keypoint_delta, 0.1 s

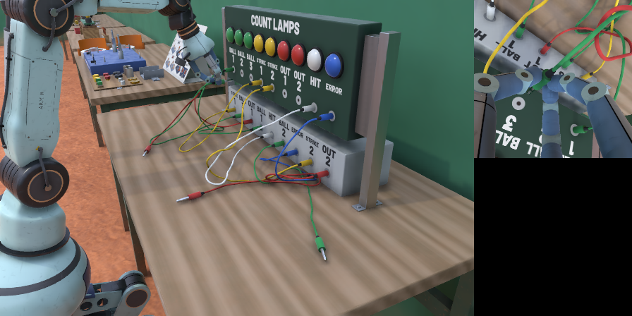R -76 284 1135, 39 91 15, -48 6 88, 5, tips 0 -21 145, 1 1 144, -8 1 147. Base. Camera 473, -1 43 90, 100 3 0

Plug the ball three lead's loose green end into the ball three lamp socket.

R517499510511499477486501522t500525486i471483471m536483466 B500500500
